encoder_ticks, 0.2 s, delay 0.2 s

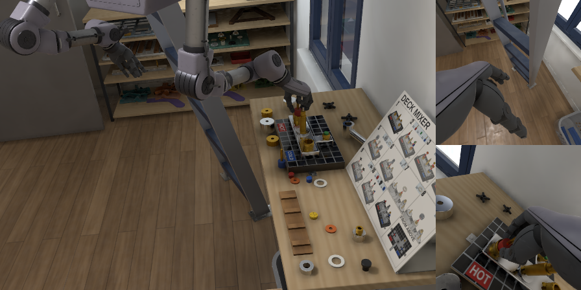R joints -15 -5 94 -35 -53 56, 367 -309 101, 0 0 -100, 73 -69 0, 18, tips 15 29 124, 22 62 125, 5 63 125, -12 42 56, -28 40 51. L joints -61 5 139 3 -49 58, 158 250 219, 9 -53 -84, -70 -63 33, 96, tips 15 12 123, 26 -105 124, 5 -106 125, -16 -106 122, -40 -102 103. Torso joints 734. Base. Camera -828 -941 867, 63 54 -56, 60 -80 -10
1873,1997,3113,1650,1440,2689,18,15,29,124,22,62,125,5,63,125,-12,42,56,-28,40,51,1359,2102,3634,2087,1490,2711,96,15,12,123,26,-105,124,5,-106,125,-16,-106,122,-40,-102,103,734,0,0,2048

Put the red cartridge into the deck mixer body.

1874,1997,3097,1645,1451,2700,21,15,28,124,22,63,125,5,64,125,-12,42,56,-27,40,51,1359,2103,3634,2087,1491,2712,96,15,12,123,26,-105,124,5,-106,125,-16,-106,122,-40,-102,103,734,0,0,2048
